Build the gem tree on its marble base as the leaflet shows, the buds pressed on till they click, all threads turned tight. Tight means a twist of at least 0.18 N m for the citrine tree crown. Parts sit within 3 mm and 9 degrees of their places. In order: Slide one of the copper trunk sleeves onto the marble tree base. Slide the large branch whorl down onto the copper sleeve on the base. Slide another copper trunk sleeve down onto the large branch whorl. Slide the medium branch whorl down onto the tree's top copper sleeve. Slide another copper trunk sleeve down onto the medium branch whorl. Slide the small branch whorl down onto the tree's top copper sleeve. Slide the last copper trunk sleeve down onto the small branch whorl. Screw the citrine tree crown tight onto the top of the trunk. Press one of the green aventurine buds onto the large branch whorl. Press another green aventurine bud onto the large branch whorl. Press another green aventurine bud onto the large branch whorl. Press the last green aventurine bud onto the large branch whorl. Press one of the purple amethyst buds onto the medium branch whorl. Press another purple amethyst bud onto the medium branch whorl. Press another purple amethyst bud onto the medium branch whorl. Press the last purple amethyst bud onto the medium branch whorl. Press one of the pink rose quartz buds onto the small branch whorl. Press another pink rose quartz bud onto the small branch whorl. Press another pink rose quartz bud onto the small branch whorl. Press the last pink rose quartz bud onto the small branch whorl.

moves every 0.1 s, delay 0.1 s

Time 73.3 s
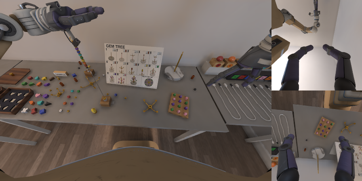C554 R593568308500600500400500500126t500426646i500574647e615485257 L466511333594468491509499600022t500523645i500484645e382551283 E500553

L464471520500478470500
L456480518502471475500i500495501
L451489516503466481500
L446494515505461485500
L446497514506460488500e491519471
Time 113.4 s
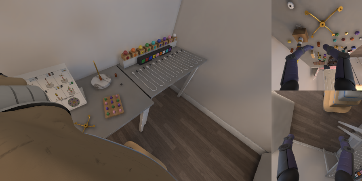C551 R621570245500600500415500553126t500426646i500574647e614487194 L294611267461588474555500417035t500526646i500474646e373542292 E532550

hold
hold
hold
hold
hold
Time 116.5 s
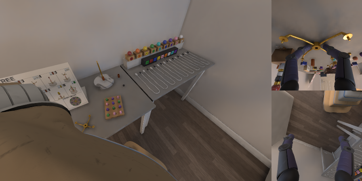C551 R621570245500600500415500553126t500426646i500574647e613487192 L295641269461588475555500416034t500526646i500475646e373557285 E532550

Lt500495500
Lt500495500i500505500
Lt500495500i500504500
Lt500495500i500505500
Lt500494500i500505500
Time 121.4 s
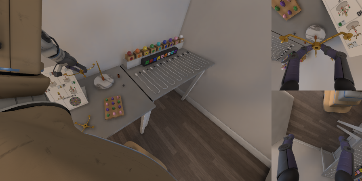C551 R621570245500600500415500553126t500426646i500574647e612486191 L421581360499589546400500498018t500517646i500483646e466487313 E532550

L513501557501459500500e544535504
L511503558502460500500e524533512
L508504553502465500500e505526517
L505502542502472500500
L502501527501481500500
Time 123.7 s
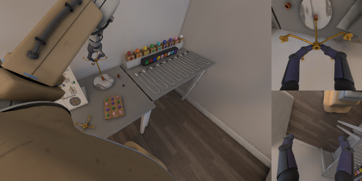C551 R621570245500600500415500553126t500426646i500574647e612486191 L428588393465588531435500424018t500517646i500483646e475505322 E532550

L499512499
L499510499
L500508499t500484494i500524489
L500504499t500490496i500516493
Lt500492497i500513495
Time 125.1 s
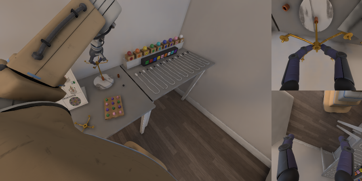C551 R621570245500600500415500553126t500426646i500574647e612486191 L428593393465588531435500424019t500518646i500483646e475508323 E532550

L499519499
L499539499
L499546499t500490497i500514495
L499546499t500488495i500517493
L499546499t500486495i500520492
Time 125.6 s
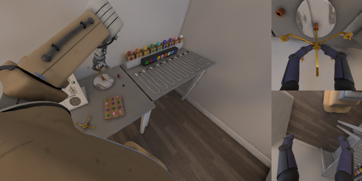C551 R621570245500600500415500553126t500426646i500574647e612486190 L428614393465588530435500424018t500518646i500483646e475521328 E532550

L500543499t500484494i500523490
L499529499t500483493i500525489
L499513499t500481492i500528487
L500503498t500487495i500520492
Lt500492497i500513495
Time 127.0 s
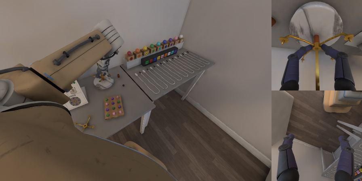C551 R621570245500600500415500553126t500426646i500574647e612486191 L428626393464588531435500424029t500524646i500478646e474531330 E532550

L499498499i500497500
hold
hold
L500495499t500499500
L500491499t500496499i500506499
L502485497t500499500i500500501
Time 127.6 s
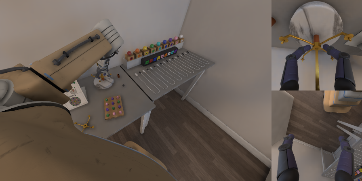C551 R621570245500600500415500553126t500426646i500574647e612486190 L428625393464588531435500424034t500526646i500475646e474529330 E532550

L505480494i500500501
L511477493500502500500
L518477495500504500500i500499500
L525481502500509500500
L529488511500514500500
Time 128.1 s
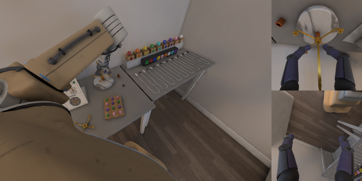C551 R621570245500600500415500553126t500426646i500574647e612486191 L436614392467588533430500429033t500525646i500475647e480521325 E532550

L529496524500518500500
L526505532500519500500
L522515533500521500500
L520521531500523500500
L518524523500524500500
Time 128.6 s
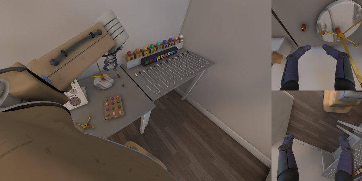C551 R621570245500600500415500553126t500426646i500574647e612486190 L450617406479588542410499456033t500525646i500475647e476529329 E532550

L516522512501523499500
L513517504501518499500
L509511499500513499500
L504505498500507499500
hold
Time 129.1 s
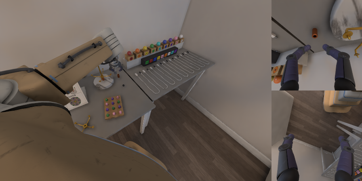C551 R621570245500600500415500553126t500426646i500574647e612486190 L458627411494588546401500487033t500525646i500475647e472537331 E532550

hold
hold
L500502498
L501507497
L501513496
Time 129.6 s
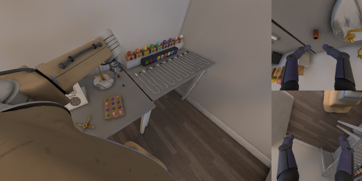C551 R621570245500600500415500553126t500426646i500574647e612486190 L458629411494588547401500488033t500525646i500475647e472538331 E532550

L501517495
L501517497
L500516498
L499512498
L499507498
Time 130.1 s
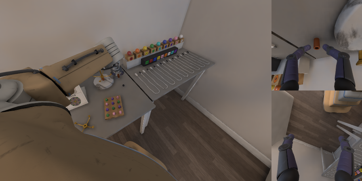C551 R621570245500600500415500553126t500426646i500574647e612486190 L458638410494588546401500488033t500525646i500475647e471544331 E532550

L500502499
L500499499
hold
hold
Lt500495500i500506500
hold
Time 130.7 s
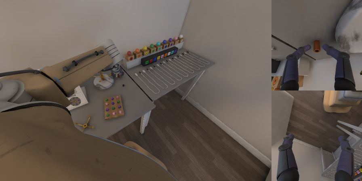C551 R621570245500600500415500553126t500426646i500574647e612486190 L459639410494588547401500488031t500524646i500476647e471545331 E532550

Lt500495500i500506500
Lt500495500i500506500
Lt500495500i500506500
Lt500495500i500506500
Lt500499500i500502499
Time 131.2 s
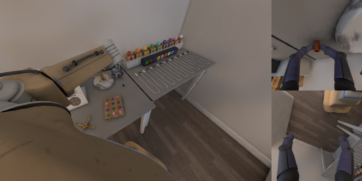C551 R621570245500600500415500553126t500426646i500574647e612486190 L459639410494588547401500488016t500517646i500484648e471545331 E532550

Lt500497498i500507497
Lt500493497i500511495
Lt500492497i500512496
Li500511496
hold
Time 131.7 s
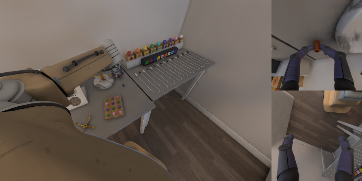C551 R621570245500600500415500553126t500426646i500574647e612486190 L459639410494588547401500488014t500516646i500485646e471545331 E532550

hold
L499494499
L500489498500501500500
L501480495499505500500
L502470490499509500500
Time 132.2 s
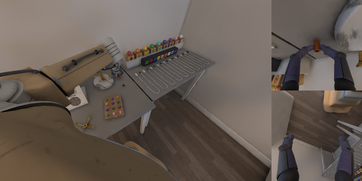C551 R621570245500600500415500553126t500426646i500574647e612486190 L459634409496589546400500491014t500516646i500485646e473541331 E532550

L504461484497515500500
L506456479496521501500
L507453474496526501500
L508456469495530501500
L508464464495535501500
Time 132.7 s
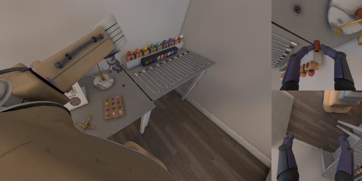C551 R621570245500600500415500553126t500426646i500574647e612486191 L463610396514591538407499537014t500516646i500485646e477524327 E532550

L508473459496539501500
L508484455498542501500e492483500
L508492451498545501500e486478501
L508495448498548501500e481473501
L508496448498548500500e483475499
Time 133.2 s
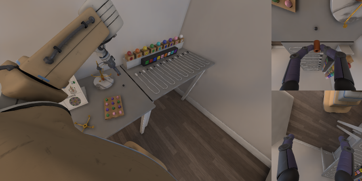C551 R621570245500600500415500553126t500426646i500574647e612487191 L468604370534593515463499593014t500516646i500485646e473512326 E532550

L509496448499547500500e490482497
L510497448499547501500e499487494
L509496450499548501500e504489492
L505495457499547501500e507494493
L498493471499548501500e505500497
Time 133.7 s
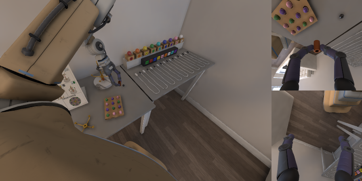C551 R621570245500600500415500553126t500426646i500574647e612486191 L473603347534593487539499592014t500516646i500485646e473504322 E532550

L490491487499549500500e495500503
L481488506498547500500e482502511
L474486520498546500500e473505516
L470486526499546500500e470508518
L469485529499546500500e471511517
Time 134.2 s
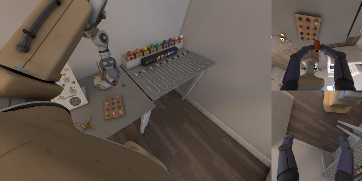C551 R621570245500600500415500553126t500426646i500574647e612486191 L460596352507593463598500519014t500516646i500485646e465505327 E532550

L470484528499546500500e474512515
L470485528499547500500e479511511
L470485527499547500500e490509506
L471485526500545501500e499509504
L472485527499546501500e506508502
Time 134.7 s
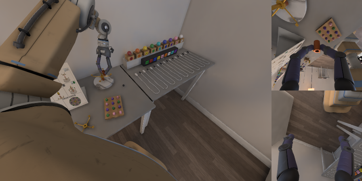C551 R621570245500600500415500553126t500426646i500574647e612486190 L445589366478592468583500444014t500516646i500485646e457509331 E532550

L473485529499547502500e509507500
L476486532499546503500e509510501
L478487536499545503500e509509501
L481490536499541504500e508509501
L485491531500535504500e507510501
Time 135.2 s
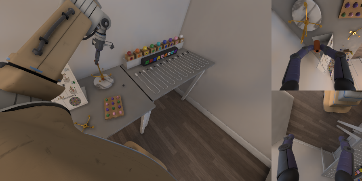C551 R621570245500600500415500553126t500426646i500574647e612486190 L431582388455589496507499400014t500516646i500485646e461513332 E532550

L490493522501525503500e506507500
L493495513501516502500e504505500
L496497506501508501500e502504501
Le500503501
hold
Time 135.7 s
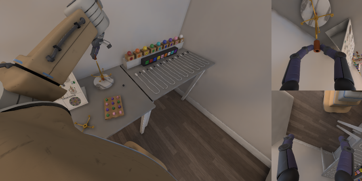C551 R621570245500600500415500553126t500426646i500574647e612486190 L428580394453588506486500401014t500516646i500485646e463516332 E532550

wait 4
L499499497
hold
hold
hold
L499501498
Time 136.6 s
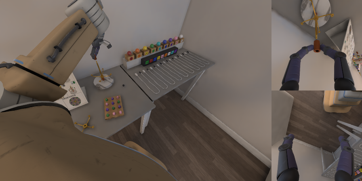C551 R621570245500600500415500553126t500426646i500574647e612486190 L428581393453588507486500401014t500516646i500485646e463516332 E532550

L499503498
L499504498
L500505498
L500506498
L499508498
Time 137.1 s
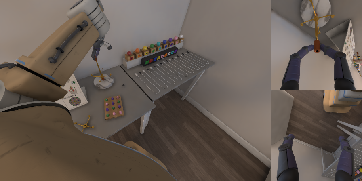C551 R621570245500600500415500553126t500426646i500574647e612486190 L428584393453588506486500401014t500516646i500485646e464518332 E532550

L499512498
L499518498
L499528498
L500537498
L500541498
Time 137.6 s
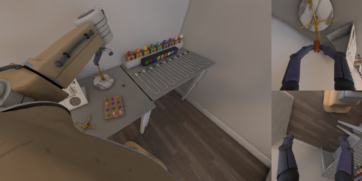C551 R621570245500600500415500553126t500426646i500574647e612486190 L428599393453588506486500401014t500516646i500485646e466526333 E532550

L499543498
L499542498
L499540498
L499526498
L500513498
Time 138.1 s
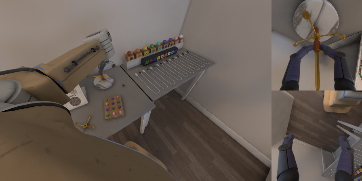C551 R621570245500600500415500553126t500426646i500574647e612486190 L428618393453588506486500401014t500516646i500485646e464540334 E532550

Le499501500
hold
hold
hold
L499499498t500494498i500507498
Lt500498499i500503499
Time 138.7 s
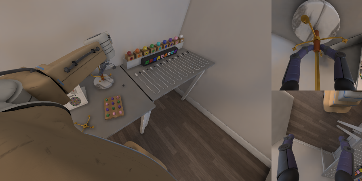C551 R621570245500600500415500553126t500426646i500574647e612486190 L428619393453588507486500401014t500516646i500485646e464540335 E532550

Lt500501500i500499500
Lt500503500i500497500
Lt500505500i500495500
Lt500509500i500491500
Lt500506500i500493500
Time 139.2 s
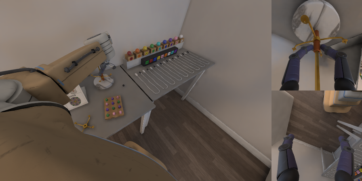C551 R621570245500600500415500553126t500426646i500574647e612486190 L428620393453588506486500401025t500522646i500480647e464540334 E532550

hold
hold
hold
L500495498t500501500i500499500
L500490498
L504484498
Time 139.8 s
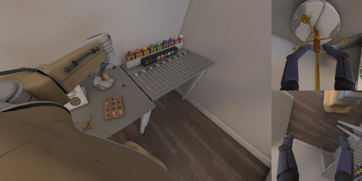C551 R621570245500600500415500553126t500426646i500574647e612486190 L428618393453588507486500401034t500526646i500475647e465539334 E532550

L508479496
L512477490500499500500
L516480482500497500500
L515487470500491500500
L512494460500483500500
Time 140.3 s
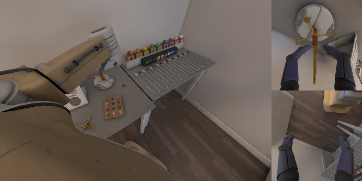C551 R621570245500600500415500553126t500426646i500574647e612486190 L435609388453588506489501401034t500526646i500475647e476532329 E532550

L505500451499473500500
L498505447499465500500e505488496
L494508444499459500500
L492508443499456500500
L491509443499455500500
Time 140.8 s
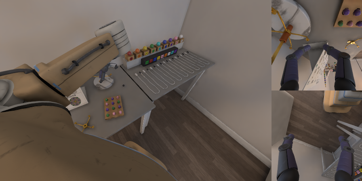C551 R621570245500600500415500553126t500426646i500574647e612487191 L435611358460588475554501416034t500526646i500475647e480527326 E532550

L490510444499456500500
L487511444499457499500
L485513443500457499500e478494511
L484514445500459500500
L483515446499460500500
